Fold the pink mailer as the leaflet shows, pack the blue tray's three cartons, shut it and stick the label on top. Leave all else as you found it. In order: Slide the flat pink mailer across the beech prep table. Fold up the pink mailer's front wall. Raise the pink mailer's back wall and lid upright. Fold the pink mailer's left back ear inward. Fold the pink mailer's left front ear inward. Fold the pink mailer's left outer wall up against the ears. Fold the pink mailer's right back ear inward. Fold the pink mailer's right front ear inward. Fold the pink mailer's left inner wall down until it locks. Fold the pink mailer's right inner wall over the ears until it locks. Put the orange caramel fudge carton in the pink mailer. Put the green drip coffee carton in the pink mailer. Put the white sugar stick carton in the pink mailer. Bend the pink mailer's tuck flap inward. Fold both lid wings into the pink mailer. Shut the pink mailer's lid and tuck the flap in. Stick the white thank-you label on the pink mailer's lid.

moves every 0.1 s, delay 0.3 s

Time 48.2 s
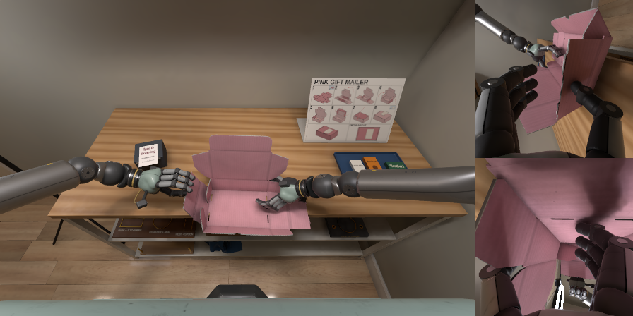C551 R524672345427564525480515403068t500455645i523540645m500541646r477541646e621572294 L458643335595530497470595501051t500535645i523467647m500467647r477467647e364576274

L452516501501500514500t500499500
L443521501501500516500
L440525502501500516500
L445529502500500515500t500501500
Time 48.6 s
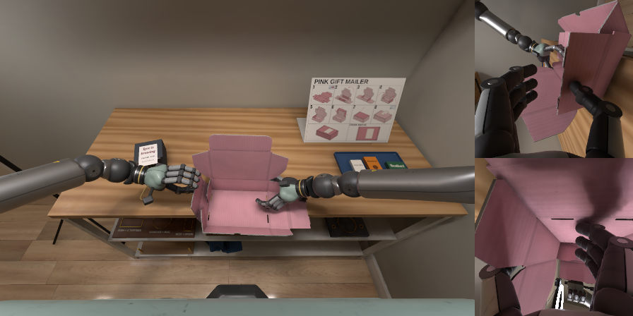C551 R524672345427564525480515403068t500455645i523540645m500541646r477541646e621572294 L459642336595531496469595501050t500534645i523467647m500467647r477467647e364576274

L459536501500500515500
L475539501500500514500
L491535500501501511500e508505513
L505526499501500507500e507505511
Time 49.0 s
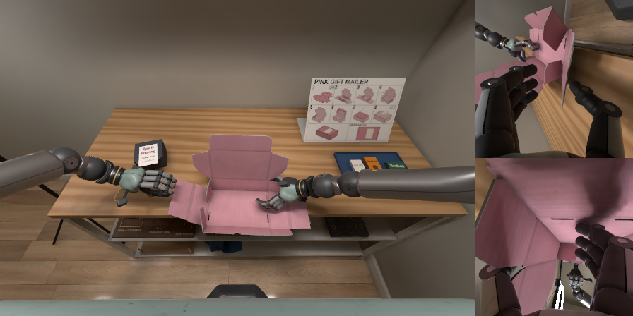C551 R524672345428564525480515403068t500455645i523540645m500541646r477541646e621572294 L434653337585552497448585502050t500534645i523467647m500467647r477467647e362570273

L523513499500500504500
L538501497500500501500
L549490497500500497500
L554483497500500495500
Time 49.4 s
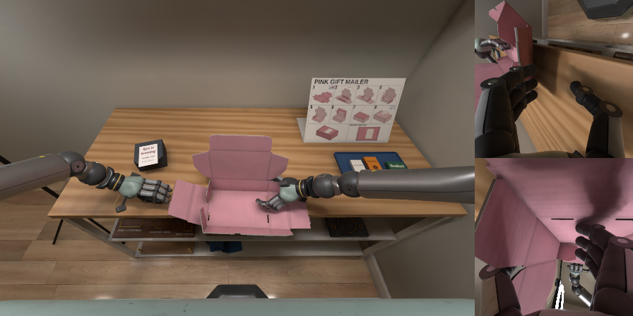C551 R524672345428564525480515403068t500455645i523540645m500541646r477541646e621572294 L428669337576564497436576503050t500535645i523467647m500467647r477467647e365572277

L557478498500500494500
L554479497500500495500
L546485497
L536492498e509504512
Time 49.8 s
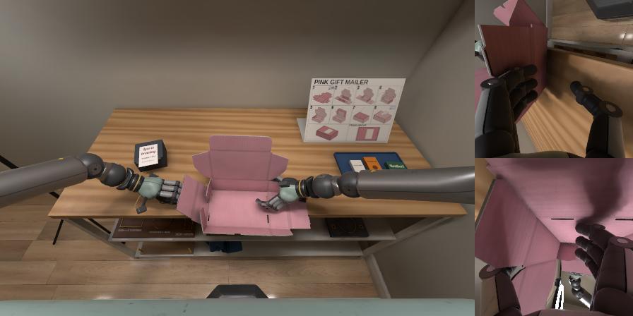C551 R524672345427564525480515403068t500455645i523540645m500541646r477541646e621572294 L447666337578562497438578502050t500535645i523467647m500467647r477467647e367575279

L522498499m500499500e507502510
L513500499500500503500m500498500
L510500499500500513500r500497500
L510501499501500522500i500498500m500498500r500497501
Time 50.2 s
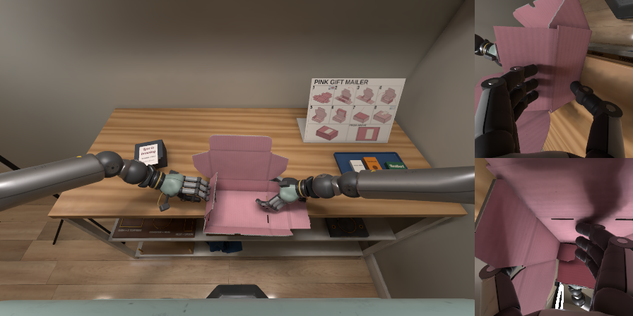C551 R524672345428564525480515403068t500455645i523540645m500541646r477541646e621572294 L467660336581559497441581502049t500535645i523468646m500469646r477469646e370577283

L509503499501501526500r500496501
L507506499501501526500
L506508499501500524500i500499500m500500501
L504509499501500519500i500501500
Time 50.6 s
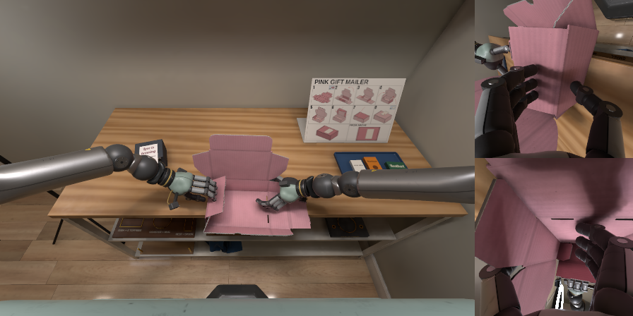C551 R524672345428564525480515403068t500455645i523540645m500541646r477541646e621572294 L472660336570571498429570502050t500535645i523468646m500467646r477468646e373575288

L501507499500501511500i500501500m500501500r500498501
hold
hold
R503502498i500502502 Lr500500501
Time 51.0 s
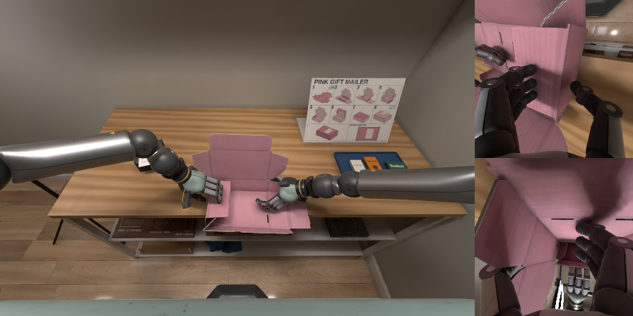C551 R524672346427564525480515403069t500454645i523540645m500541646r477541646e621572294 L474662336544590499410544503051t500535645i523466646m500466647r477466646e382571300

R507497499501500498500m500501500r500501500 L498506499i500502500m500502500
R520494502497496494500t500502500i500502501e505490497 L498506499r500502500
R533493504492492489500t500501500m500502500r500502500e504482500 L498506499i500503500m500503500r500503500
R540495505488491486500i500501500e497478509 Lr500504500
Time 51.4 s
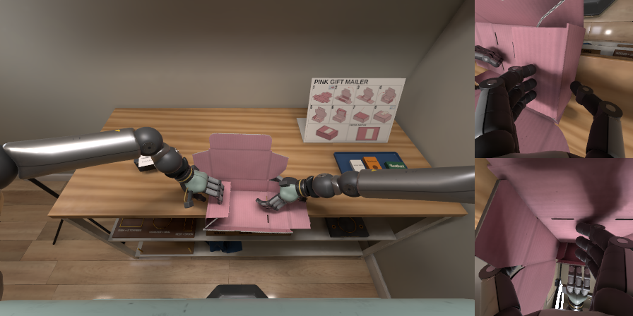C551 R524672345428564525480515403069t500454645i523540645m500541646r477541646e621572294 L474662336542591499410542504052t500535645i523466646m500466646r477465647e383571301

R538499502488491486500e491479515 Li500503501m500503501
R523501496492494491500 Lm500503501r500504500
R506503487
R496504475 Li500503500m500504500r500505499
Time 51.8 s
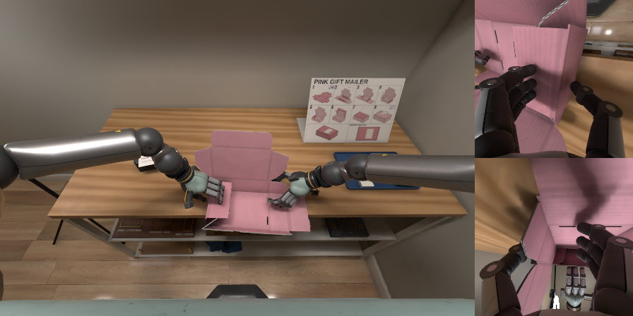C551 R536670346435576511491507401069t500456645i523542646m500543646r477543646e622565294 L474662336543591499410543504051t500535645i523466646m500466646r477464647e383571301

R490503468e509509488 L497506499500499503500i500504500r500505499
R482501470e505511492 Lr500505499
R474501476 Lr500505499
R467500486t500501500 Li500503500
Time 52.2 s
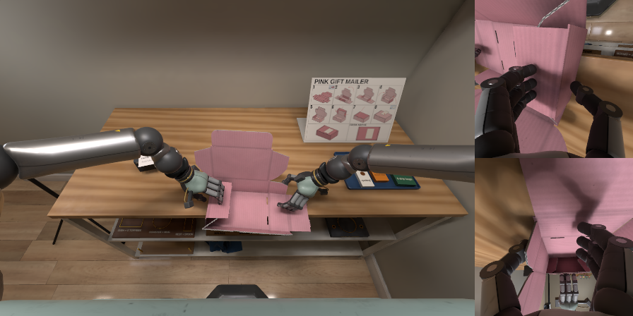C551 R541671340441581502497500400069t500456645i523543646m500543646r477543646e622562294 L474662335543590498410543504051t500535645i523466647m500466647r477465647e383571300

R463500495
R463500505
R466499513
R474499516
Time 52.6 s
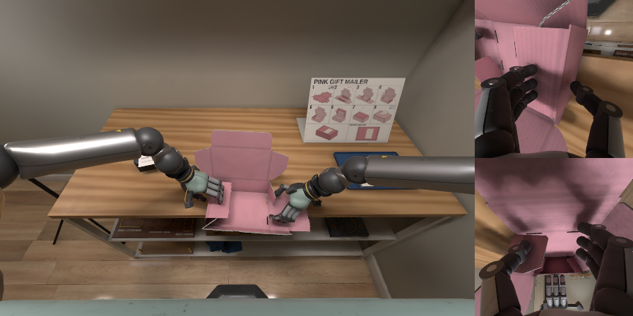C551 R531672331441581503496500400070t500455645i523543646m500543646r477543646e622566293 L474662336542591498409542504051t500535645i523467647m500467647r477467646e383571301

R483500513
R492500508
R500499502
R512499495
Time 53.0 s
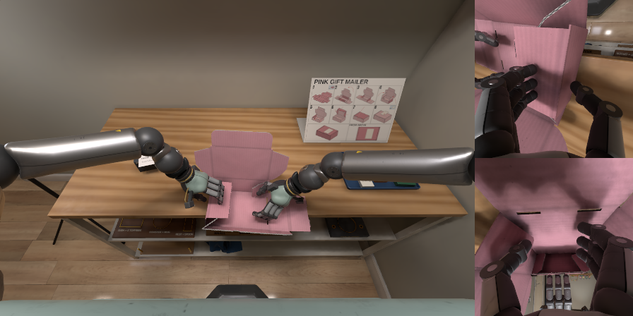C551 R518672334441581502497500400069t500456645i523543646m500543646r477543646e614569301 L474662336542591498410542504051t500535645i523467647m500467647r477467646e384571301

R525500489e516494487 Lm500504500
R541500485t500499501e525490478
R554499484 Li500503499m500504499
R560498487t500499500
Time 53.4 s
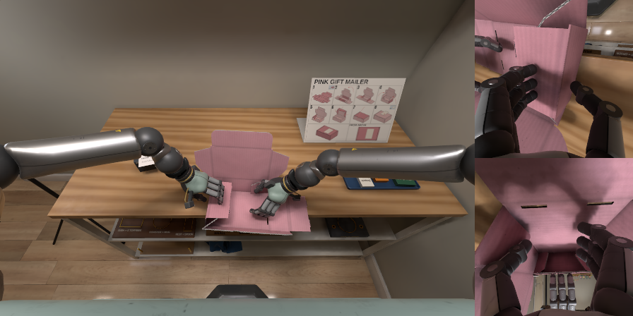C551 R518672335441581502496500400069t500456645i523543646m500543646r477543646e614569301 L474662336543590498410543504051t500535645i523467647m500467647r477467646e384571301

R560499489
R554498487 Li500503500
R546499479 Lm500504500
R530500463
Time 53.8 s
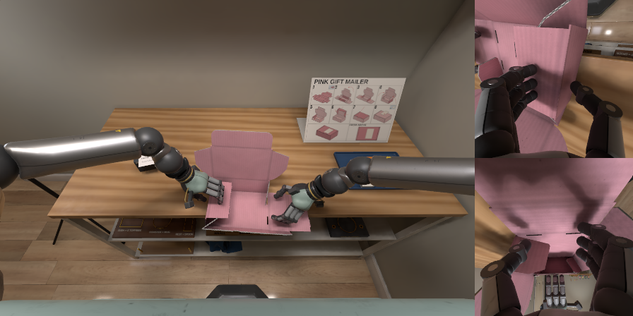C551 R539671330441581502496500400070t500455645i523543646m500543646r477543646e626565289 L474662336542591499410542504051t500535645i523467646m500467646r477467646e383571301

R511500451
R490500456
R475500470 Lr500503501
R469500487
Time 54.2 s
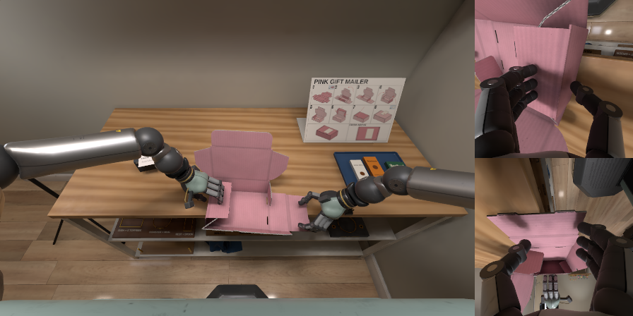C551 R558671320441581502496501400070t500455645i523543646m500543646r477543646e636562272 L474662336542591499410542504050t500535645i523467646m500467646r477467646e383571301

R470500500
R481499511
R492499520 Li500503500m500504500
R496499530
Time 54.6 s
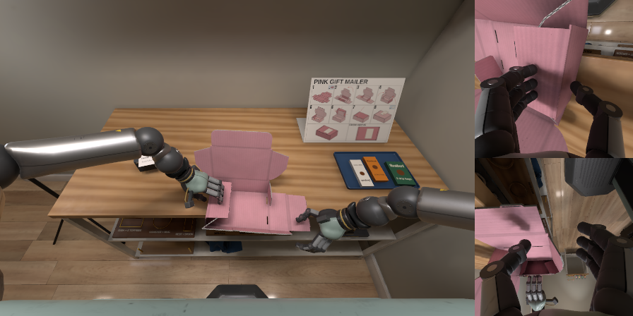C551 R551671307441581503496501400070t500455645i523543646m500543646r477543646e638563268 L474662336542591499409542504050t500535645i523467646m500467646r477467646e383571301

R495500536
R487500537
R478500532
R469499523r500497500
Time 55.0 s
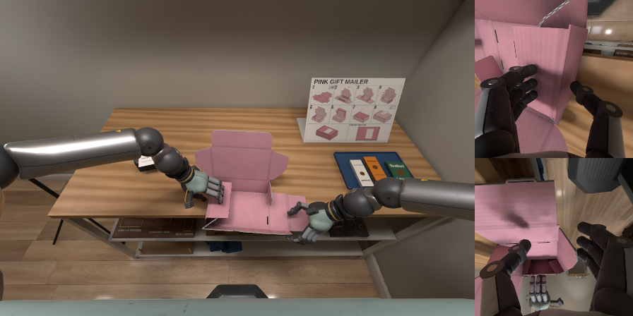C551 R546671315441581502497500400070t500455645i523543646m500543646r477543646e634565276 L474662336542591499409542504050t500535645i523467647m500467647r477467647e383571301

R464499512r500497501
R462499499r500496501e482507521
R463499489e485504517
R471499484t500501500 Li500502500r500503500
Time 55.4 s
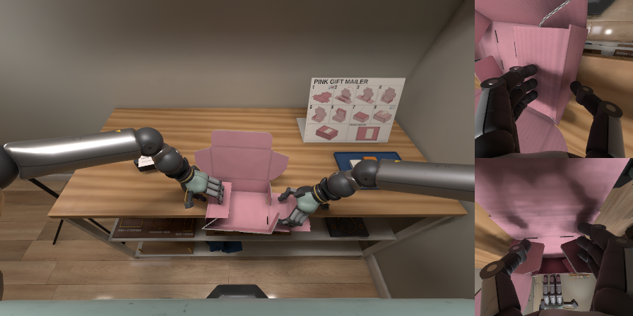C551 R537671328441581502497500400070t500455645i523543646m500543646r477545646e626567288 L474662336542591499410542504050t500535645i523467647m500467647r477467647e383571301

R481500484
R490500490r500501500
hold
R499500499r500502499
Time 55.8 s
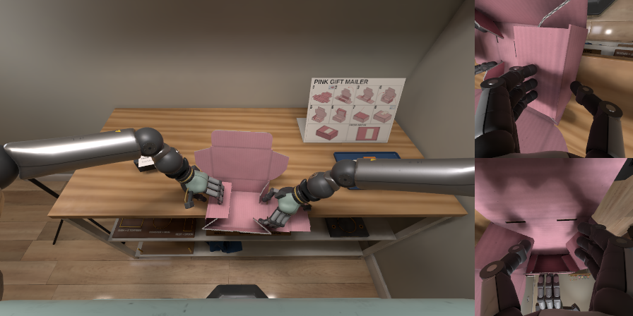C551 R523671325441581502497500400070t500455645i523543646m500543646r477541647e620569295 L474662336542591499410542504051t500535645i523467647m500467647r477467647e383571301

hold
hold
R512500503r500501500
R526499507
R536493515499501502500 Li500503500
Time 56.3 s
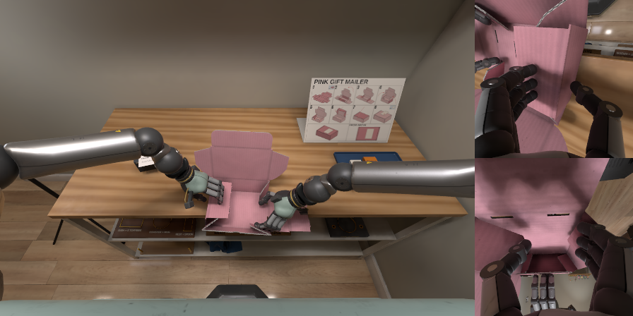C551 R520671323441581502497500400069t500456645i523542646m500542646r477542646e620570295 L474662336542591499410542504051t500535645i523467647m500467647r477467647e383571301

R536487518498502505500t500498500i500502500m500502500r500502500
R525482515496505512500t500495500i500505500m500505500r500505500
R509480506493507520500t500492500i500508500m500508500r500508500
R498479500492508526500t500489500i500510500m500510500r500510500
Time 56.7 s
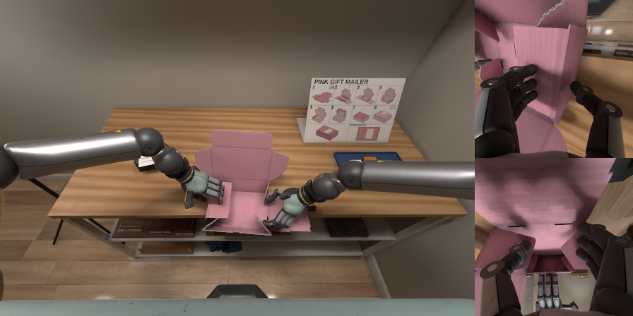C551 R529670326440580502496499400069t500456645i523543646m500543646r477543646e624568291 L474662336542591499410542504051t500535645i523467647m500467647r477467647e383571301

R492480497492508528500t500488500i500511500m500511500r500511500
R483481498495505526500t500487500i500511500m500511500r500512500 Lm500504499
R475483499499502522500t500488500i500511500m500511500r500512500
R474490500500501514500t500488500i500510500m500510500r500510500e492514507
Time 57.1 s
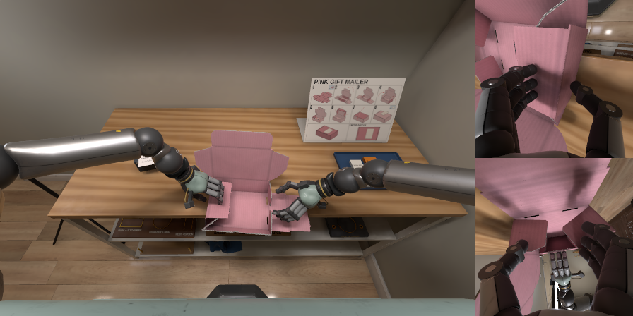C551 R535661330421562502489488401084t500449645i523550647m500550647r477550647e630569281 L474662336542591499410542504051t500535645i523467647m500467647r477467647e383571301

R478498500t500488500i500511500m500511500r500511500
R487500501t500490500i500507500m500507500
R495500500501500500500t500494500i500507500m500507500r500507500
Rt500496499r500504499 Lm500503500
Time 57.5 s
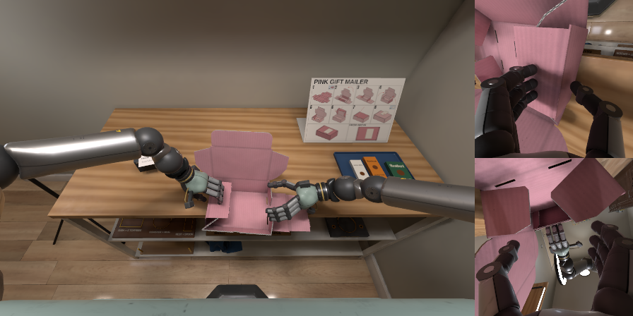C551 R526654330406535503489480403112t500435645i523564647m500564647r477565647e630576280 L474662336542591499409542504050t500535645i523467647m500468646r477467647e383571301

R500500499
R500500499
hold
R500500499
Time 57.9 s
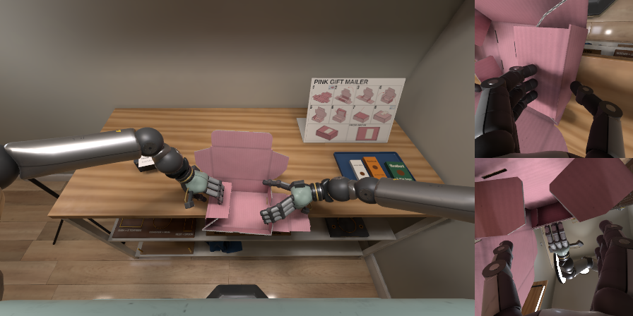C551 R523655330406534503489480403126t500425645i523575646m500575646r477575646e628577281 L474662336542591499410542504050t500535645i523467647m500468646r477467647e383571301

R501500499 Lr500503499
hold
R500500500
Lr500503500
Lm500502501
R499502498500501500500t500497498i500503498m500503498r500502499
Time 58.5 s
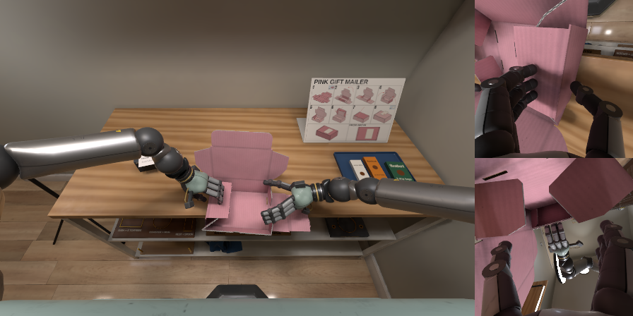C551 R523655330406534504489480403126t500424645i523575647m500575647r477575646e629577281 L474662336542591499410542504050t500535645i523467647m500467646r477467646e383571301

R499507496500503500500
R499511495501503500500r500502499
R499511497
R499509499t500503502i500497502m500496502r500497502 Li500503499
R501505501499500500500i500496502m500496502
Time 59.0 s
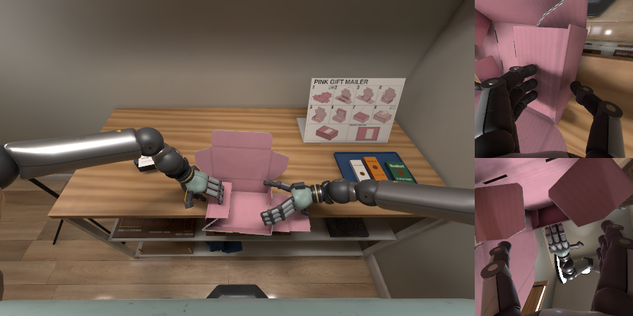C551 R523656329406534505487480403126t500422643i523577645m500577645r477576645e629577280 L474662336542591499410542504050t500535645i523467647m500467647r477467646e384571301

R501504501t500505502m500496502
R501505500t500504501i500495501m500495501r500495501
R500505500498501500500i500498500m500495500r500494500
R500505500497501500500t500503500i500501500 Li500502500r500502500
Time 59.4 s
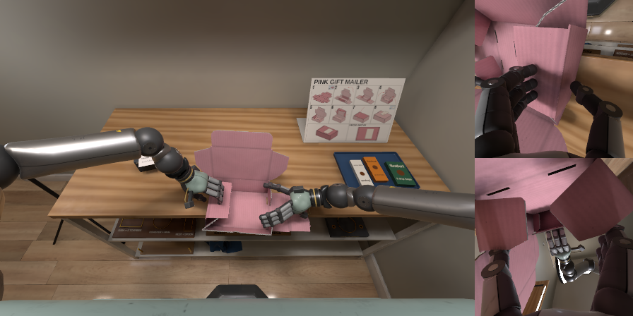C551 R523659329406534507486482403126t500423644i523576646m500575646r477575646e628579280 L474662336542591499409542504050t500535645i523467646m500467647r477467646e384571301

R500506500t500504500i500501500m500496499r500496499
R500506501t500504500m500496500r500496500
R500507500t500506500i500499500m500495500r500495500 Lm500502500
R500507500496500500500t500508500m500495500r500495500
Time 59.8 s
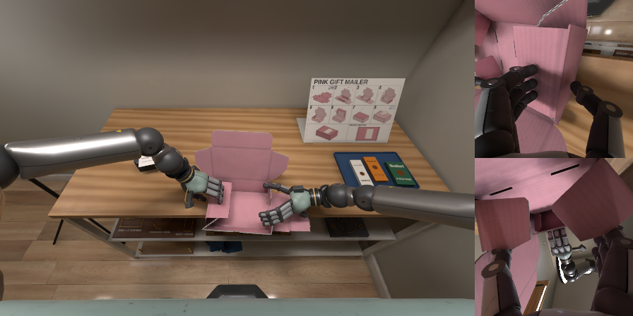C551 R523660330406534508485482403123t500428645i523574646m500569647r477569647e628580281 L474662336542591499409542504050t500535645i523468646m500467647r477467646e384571301

R500508500t500509500i500499500m500493500r500493500
Rt500508500i500501500
R500509499t500507500m500494500r500495500
Rr500495500
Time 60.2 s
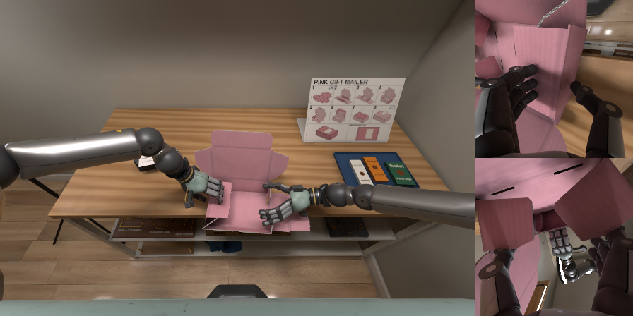C551 R523660331406534508485482403111t500435645i523576645m500563647r477563647e627580281 L474662336542591499409542504051t500535645i523467646m500467647r477467647e384571301

R500510498t500506500m500493500r500493500 L495504499499500496500
Rm500495500r500495500 L492501499498501486500i500501501
R500510497t500505500i500498501m500493500r500494500 L489496500498502478500e475506474
R500511497t500504500r500495500 L488492500498502475500i500499500
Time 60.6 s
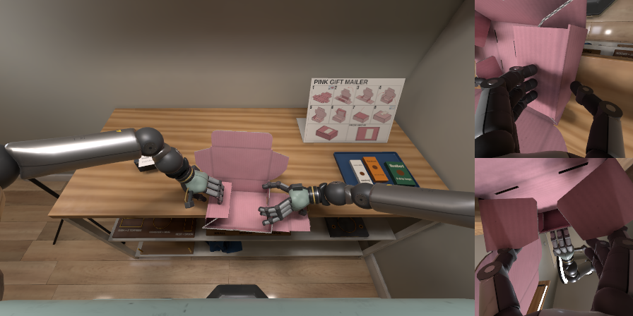C551 R523660333406534508485482403097t500442645i523580644m500556647r477556647e627580282 L474662336542591499409542504051t500535645i523467646m500467647r477467647e384571301

R500511498t500504500m500493500r500493500 L491493500499502480500
R501511498497500500500t500504500 L495497501500501490500m500499500
R502511499498500500500t500503500m500493500r500493500 Li500499500r500500501
R502511499t500503500
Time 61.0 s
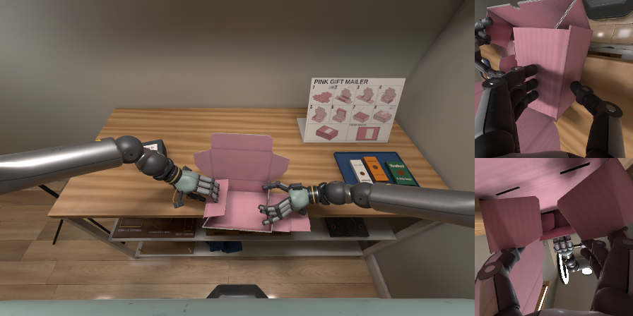C551 R522660333406534508485482403084t500448645i523580644m500549647r477549647e627580282 L472660336566575495425566504049t500535645i523468647m500468647r477468646e375574291

Rt500503500m500495500r500495500 Lm500499500r500499501
Rt500503500m500495500r500495500 Lr500499500
R501511497499500501500t500503500
Rt500503500 Lr500499500
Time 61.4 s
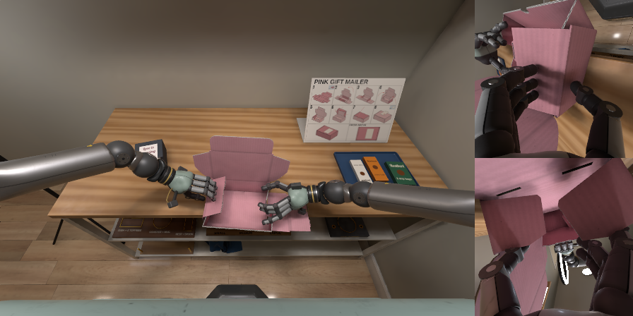C551 R522661334406535507485481403071t500453645i523581643m500542647r477542647e626581283 L470659336572569495431572505050t500535645i523467647m500468647r477469647e373575289

Rt500503500 Lr500499500
Rt500502500
Rt500494501i500494503m500498500r500498500
Rt500507499i500484506m500493499r500493499 L501500499r500499499
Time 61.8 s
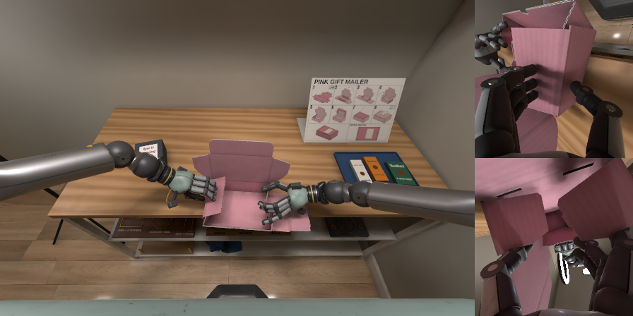C551 R522661334406534507485481403062t500458645i523582643m500538647r477538647e626581283 L470659336572569495431572505050t500535645i523467647m500467647r477468647e373575289

Rt500517497i500479507m500488498r500488498
Rt500521495i500478506m500488498r500488498
Rt500519495i500480503m500493499 L501500500
R500507495t500510498i500486501m500499500r500499500
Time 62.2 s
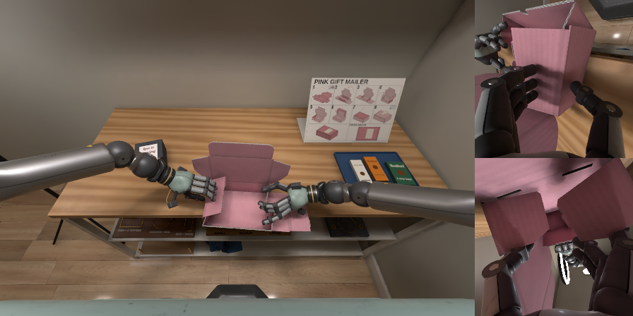C551 R522661334406534507485480403057t500460645i523579644m500535646r477535646e626581283 L470659336572569495431572505050t500535645i523467647m500467647r477467647e373575289

Rt500498501i500493499m500504501r500504501
Rt500493503m500506501r500506501 Lr500500501
Rt500490503i500500499m500506501r500506501
Rt500490503i500502500m500505501r500505501
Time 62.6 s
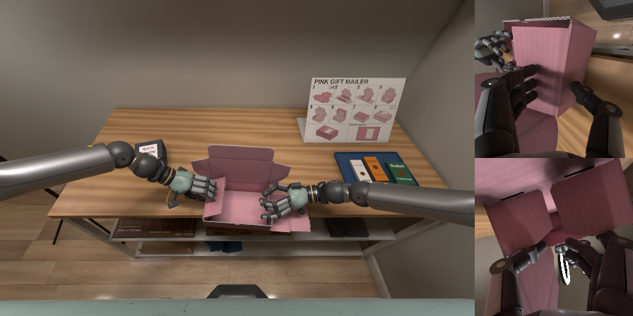C551 R522662334406535507485480403027t500480640i523557649m500525645r477525645e626581283 L471659336572569495431572505050t500535645i523467647m500467647r477467646e373575288

Rt500490502i500503500m500504501r500505501
R501506497500500500500i500503499m500503500
Rt500491501m500503500 Lr500501500
R501506499i500502499r500502500
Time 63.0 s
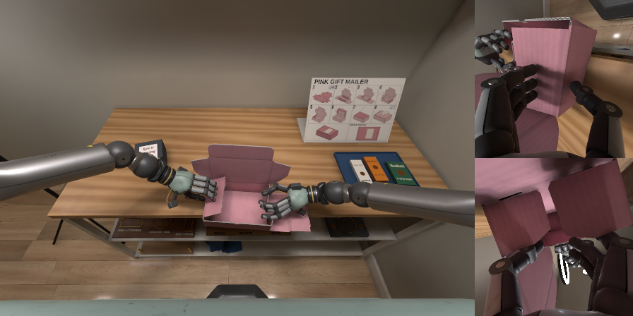C551 R522662333406534507486480403039t500475643i523555648m500531646r477531646e626581283 L471659336572569495431572505050t500535645i523467647m500467647r477467647e373575288

R501506500500500500500t500491501m500502500
R502506502i500502500r500502500
R502507503500501500500i500502500 Lr500501499
R502507503500501500500t500492501m500501500
